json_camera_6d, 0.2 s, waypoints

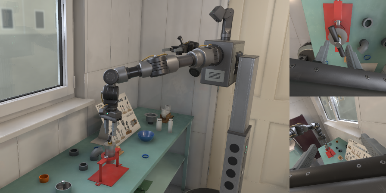R 180 -337 1992, -77 19 -61, -64 -14 76, 110. L -176 182 1400, -5 96 26, -81 -19 56, 40. Camera 779, 5 -97 -25
{"right": {"position": [0.180, -0.337, 1.992], "rotation": [-0.064, -0.972, -0.227, -0.637, -0.135, 0.759], "gripper": 0.110}, "left": {"position": [-0.176, 0.182, 1.400], "rotation": [-0.588, 0.180, -0.788, -0.807, -0.191, 0.559], "gripper": 0.040}}

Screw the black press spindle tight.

{"right": {"position": [0.181, -0.337, 1.992], "rotation": [-0.064, -0.972, -0.227, -0.637, -0.135, 0.759], "gripper": 0.110}, "left": {"position": [-0.177, 0.182, 1.401], "rotation": [0.306, 0.258, -0.916, -0.951, 0.029, -0.309], "gripper": 0.040}}
